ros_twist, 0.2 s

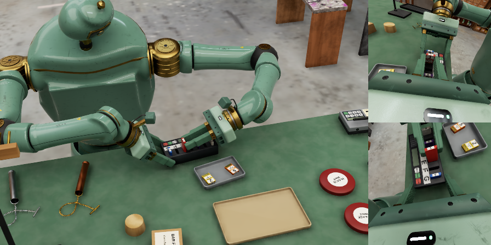R 520 194 882, -12 70 -71, 99 17 0, 70. L 528 257 921, 16 -94 -32, -99 -16 -2, 21. Camera 1515 144 1801, -77 8 -63, 14 99 -4

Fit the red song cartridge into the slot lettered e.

right_twist: {linear: {x: 0.000, y: 0.000, z: 0.000}, angular: {x: 0.00, y: 0.00, z: 0.00}}
right_gripper: {position: 0.059}
left_twist: {linear: {x: -0.005, y: 0.000, z: -0.021}, angular: {x: 0.00, y: 0.00, z: 0.00}}
left_gripper: {position: 0.000}
